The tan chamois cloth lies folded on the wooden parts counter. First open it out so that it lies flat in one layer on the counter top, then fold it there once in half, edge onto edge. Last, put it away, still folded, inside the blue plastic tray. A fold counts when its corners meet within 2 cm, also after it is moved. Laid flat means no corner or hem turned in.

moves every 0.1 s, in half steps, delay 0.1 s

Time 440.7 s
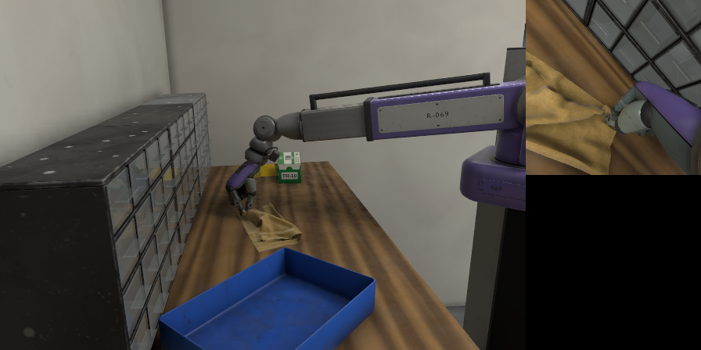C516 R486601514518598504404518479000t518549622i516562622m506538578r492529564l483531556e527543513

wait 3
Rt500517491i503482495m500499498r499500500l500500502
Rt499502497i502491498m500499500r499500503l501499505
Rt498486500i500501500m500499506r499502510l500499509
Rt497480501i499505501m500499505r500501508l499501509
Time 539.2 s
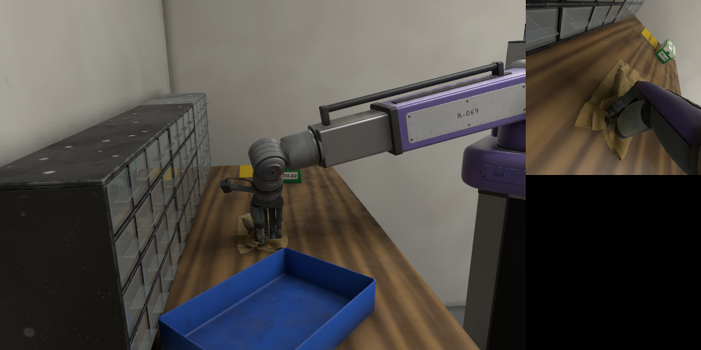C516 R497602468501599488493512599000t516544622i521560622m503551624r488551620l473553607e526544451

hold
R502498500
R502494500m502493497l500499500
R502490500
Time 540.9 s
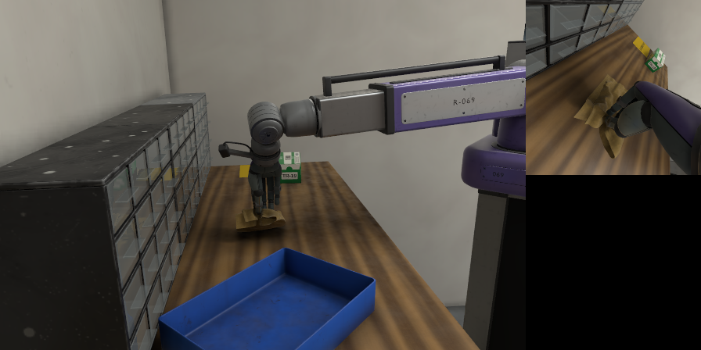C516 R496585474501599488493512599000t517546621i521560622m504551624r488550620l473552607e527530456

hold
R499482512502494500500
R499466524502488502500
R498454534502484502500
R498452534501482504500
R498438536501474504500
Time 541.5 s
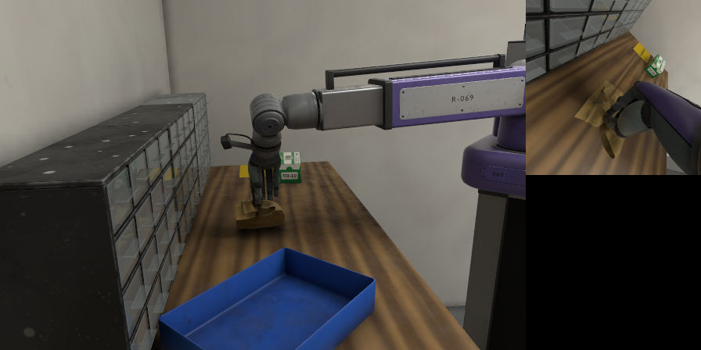C516 R496581477501599488488512599000t517546621i521560622m504551624r488550620l473552607e528526459

R499422541503466507500
R498410545503462507500
R498408545503460507500
R499408543503460507500
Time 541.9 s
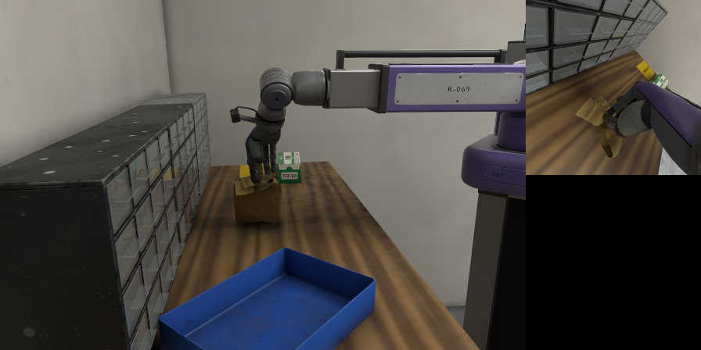C516 R495566485500599490466510594000t517546621i521560622m504551624r488550620l473552607e534515467

R499408541502460509500
R499408541502460509500
R498408534502460509500
R498408518503460507500
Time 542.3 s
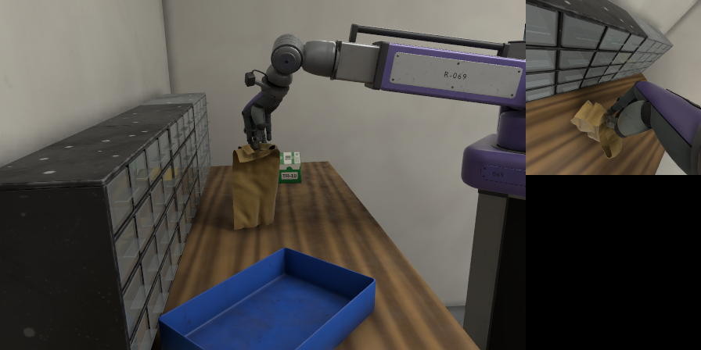C516 R495548494498600490442506581000t517546621i521560622m504551624r488550620l473552607e540501477

R497410497503458507500
R495428460503460507500
R493450429502460509500
R492472406502460509500
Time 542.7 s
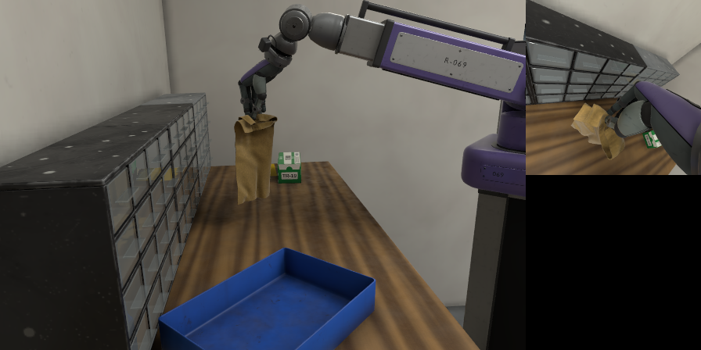C516 R494533495496600491424503565000t517546621i521560622m504551624r488550620l473552607e544489481

R492484400503458507500
R492494398503460507500
R492500398501460506500
R492502398501460506500
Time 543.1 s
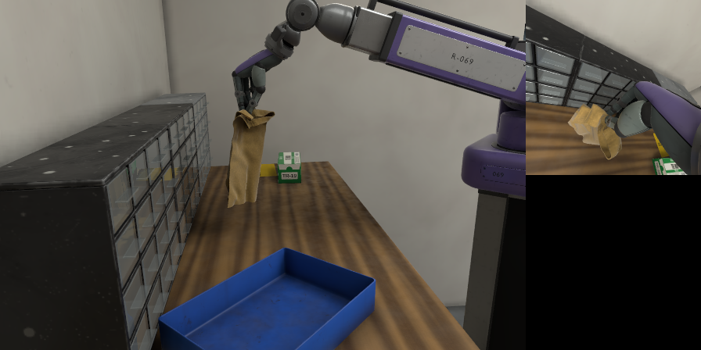C516 R492528478494600492409497542000t517546621i521560622m504551624r488550620l473552607e546487471

R492504398501458506500
R494504398500458508500
R494504398500460508500
R494502400501460506500
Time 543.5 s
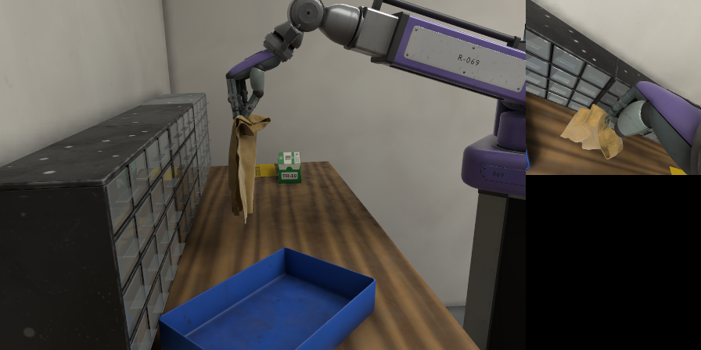C516 R490528456491599492401492513000t517546621i521560622m504550624r488550620l473552607e547488462

R492502400501460506500
R492504400501458506500
R492504398501458506500
R492504398501458506500
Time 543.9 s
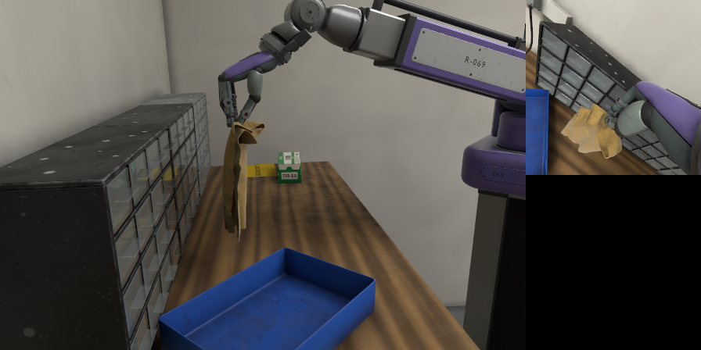C516 R489528439489599491401488489000t517546621i521560622m504550624r488550620l473552607e545489453

R492504398501460506500
R494504400501460506500
R494502400501460506500
R492502400501460506500
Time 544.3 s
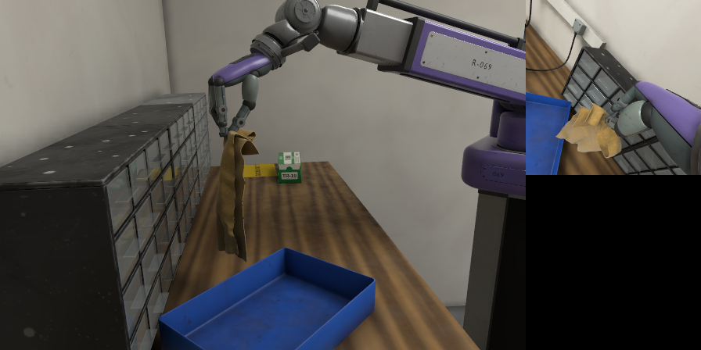C516 R487529417487599489410484460000t518546621i521560622m504550624r488550620l473552607e540490443

R492504400501460506500
R492504398501458506500
R494504400499460506500
R492502406499472504500
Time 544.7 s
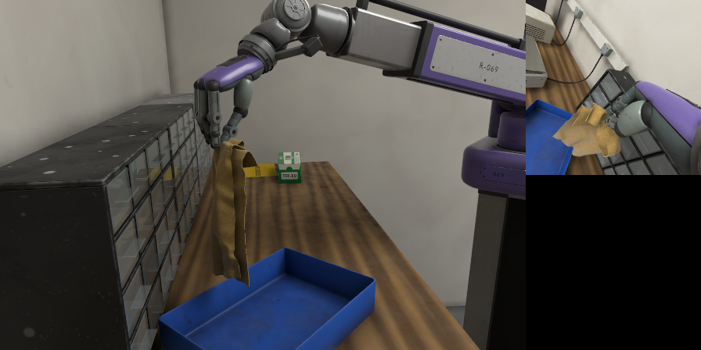C516 R485529398486598487425481437000t518546621i521560622m504550624r488550620l473552607e534491432

R493504412
R495502421500496500500
R497502432
R496500444
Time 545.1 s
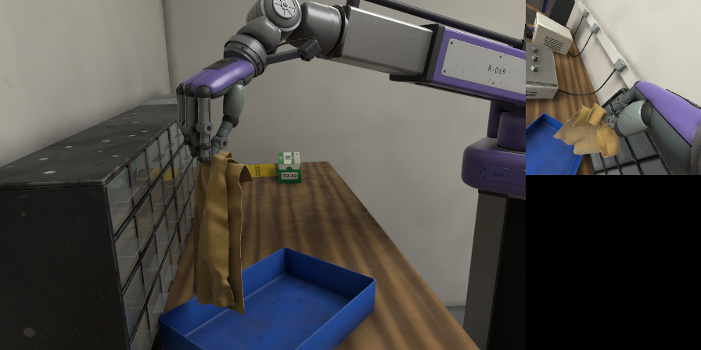C516 R483530380486598486434480428000t518546621i521560622m504550624r488550620l473552607e529492420

R496500452
R498500463
R500500471
R500498484
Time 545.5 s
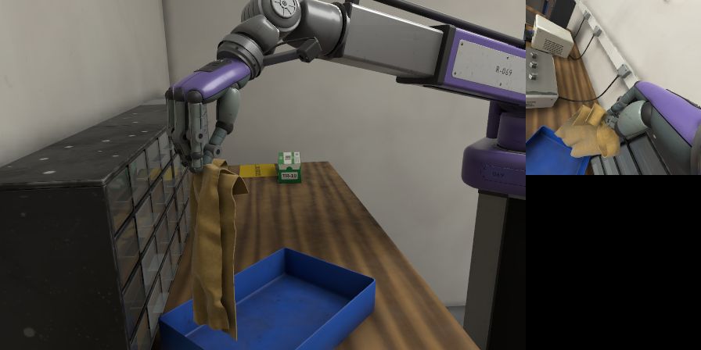C516 R482530370486598486434480428000t518546621i521560622m504550624r488550620l473552607e527492411

hold
hold
hold
hold
